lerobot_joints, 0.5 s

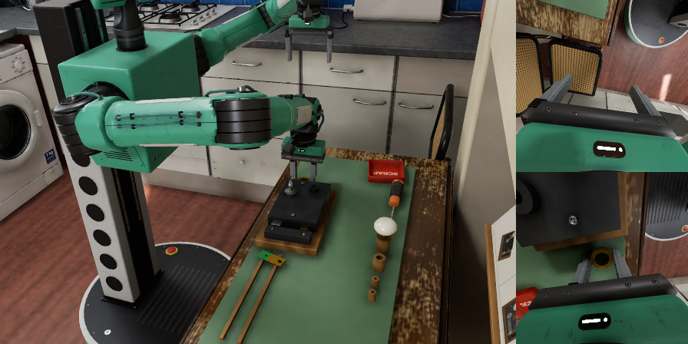R joints 101 7 -110 101 98 -69 -1, 483 71 772, 0 0 -100, -100 -3 0, 40. L joints 105 73 -74 122 111 -113 -33, 418 368 1021, 0 0 -100, -100 -5 0, 110. Torso joints 478. Base. Camera 785 -1013 1469, -32 80 -51, 94 35 -5
{"right_j1.pos": 101.1, "right_j2.pos": 6.9, "right_j3.pos": -110.2, "right_j4.pos": 100.7, "right_j5.pos": 97.8, "right_j6.pos": -69.3, "right_j7.pos": -1.5, "right_grip.pos": 36, "left_j1.pos": 105.2, "left_j2.pos": 73.1, "left_j3.pos": -73.7, "left_j4.pos": 121.7, "left_j5.pos": 111.0, "left_j6.pos": -112.9, "left_j7.pos": -33.3, "left_grip.pos": 100, "t1.pos": 478.3, "forward.pos": 0.0, "left.pos": 0.0, "turn_left.pos": 0.0}

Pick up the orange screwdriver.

{"right_j1.pos": 101.6, "right_j2.pos": 7.1, "right_j3.pos": -109.7, "right_j4.pos": 100.8, "right_j5.pos": 98.4, "right_j6.pos": -69.9, "right_j7.pos": -1.7, "right_grip.pos": 48, "left_j1.pos": 105.2, "left_j2.pos": 73.1, "left_j3.pos": -73.7, "left_j4.pos": 121.8, "left_j5.pos": 111.0, "left_j6.pos": -112.9, "left_j7.pos": -33.3, "left_grip.pos": 100, "t1.pos": 478.3, "forward.pos": -0.1, "left.pos": 0.0, "turn_left.pos": 0.0}
